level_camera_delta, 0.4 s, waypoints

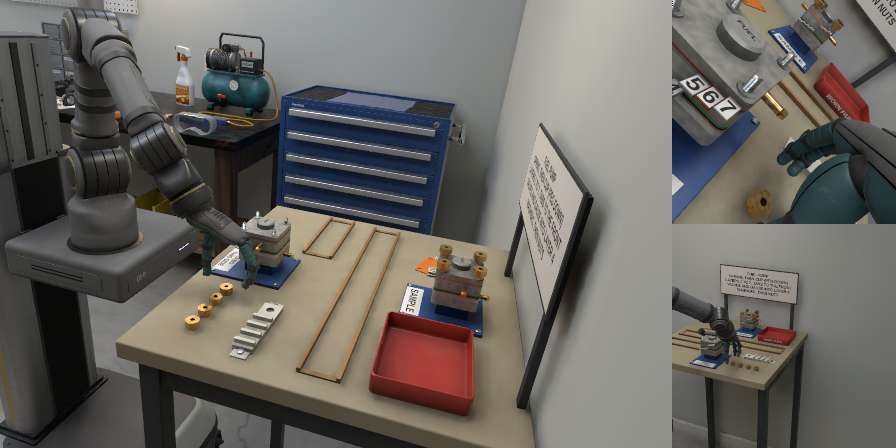R -136 386 666, 0 100 0, 96 0 -27, 58, tips 13 4 105, 18 75 106, 3 75 106. Base. Camera 420, 4 39 92, 100 -9 0

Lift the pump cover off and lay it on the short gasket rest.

R503429507500500500522t500488499i500512499m500512500 B500500500
